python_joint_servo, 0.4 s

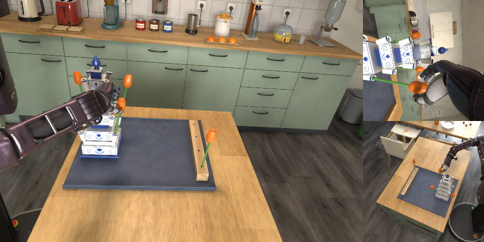R joints 72 92 -70 125 147 -32 -101, 420 -201 1120, 67 35 -65, -10 91 39, 40, tips 12 13 104, 20 65 105, 5 66 105, -8 34 54, -18 33 49. Torso joints 687. Base. Camera 294 -925 1534, 37 76 -54, 92 -38 9
arm.servo_j([1.250, 1.609, -1.219, 2.188, 2.560, -0.560, -1.770])
arm.gripper.move(0.040)
arm.move_thumb(0.012, 0.013, 0.104)
arm.move_index(0.020, 0.065, 0.105)
arm.move_middle(0.005, 0.066, 0.105)
arm.move_ring(-0.008, 0.034, 0.054)
arm.move_little(-0.018, 0.033, 0.049)
torso.move(0.687)
base.move(0.000, 0.000, 0.000)

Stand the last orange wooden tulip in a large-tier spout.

arm.servo_j([1.285, 1.632, -1.141, 2.136, 2.522, -0.647, -1.659])
arm.gripper.move(0.046)
arm.move_thumb(0.012, 0.010, 0.104)
arm.move_index(0.020, 0.068, 0.105)
arm.move_middle(0.005, 0.069, 0.105)
arm.move_ring(-0.008, 0.033, 0.056)
arm.move_little(-0.018, 0.033, 0.050)
base.move(0.000, 0.000, 0.001)
